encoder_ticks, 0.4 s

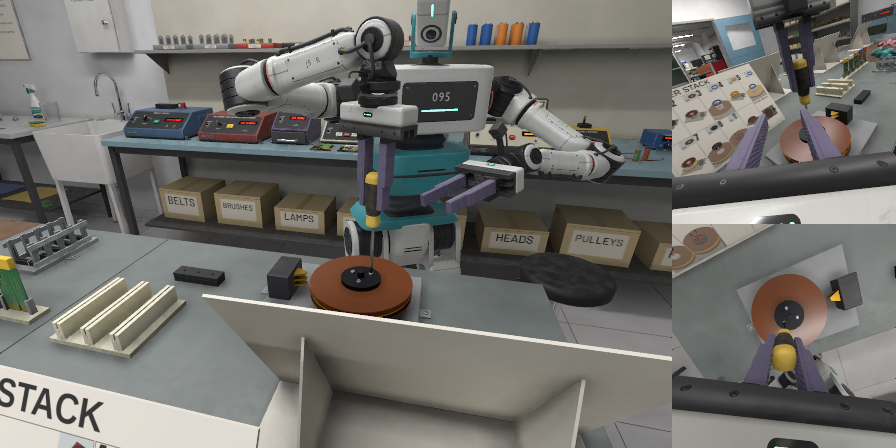R joints 103 53 -83 102 101 -105 -72, 446 -268 224, 1 0 -100, -84 -54 -1, 29. L joints 58 31 -74 116 -143 22 22, 450 -141 210, 35 -92 -16, -94 -34 -10, 52. Torso joints 385. Base. Camera 1046 -474 463, -89 20 -41, 22 97 -1
3225,2652,1101,3203,3199,851,1225,29,2705,2401,1208,3372,420,2296,2299,52,385,0,0,2048

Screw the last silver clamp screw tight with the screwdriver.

3237,2648,1078,3198,3200,863,1835,19,2704,2401,1207,3371,420,2294,2298,52,386,0,0,2048
